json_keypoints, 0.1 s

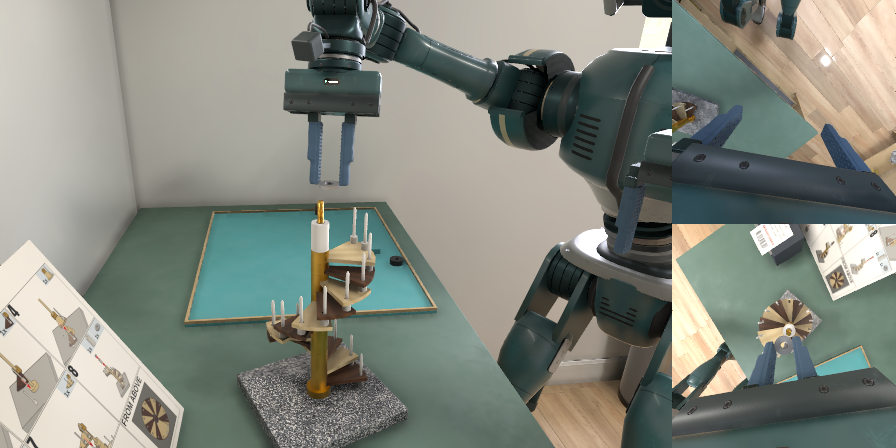R 570 -158 332, 19 18 -97, 70 -72 0, 24. L 379 173 292, 0 0 -100, 0 100 0, 110. Base. Camera 936 307 504, -59 -72 -37, -78 62 2
{"right": {"points": [548.1, -179.8, 447.8, 554.9, -142.0, 332.0, 585.8, -173.7, 331.9]}, "left": {"points": [378.4, 173.4, 411.9, 378.5, 238.5, 292.0, 378.7, 108.5, 291.9]}, "base": [0.0, 0.0, 0.000]}

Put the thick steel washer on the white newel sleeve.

{"right": {"points": [550.0, -180.1, 447.2, 565.3, -150.9, 331.3, 579.3, -165.3, 331.3]}, "left": {"points": [378.5, 173.6, 411.8, 378.6, 238.6, 291.8, 378.7, 108.6, 291.8]}, "base": [0.2, 0.0, 0.000]}
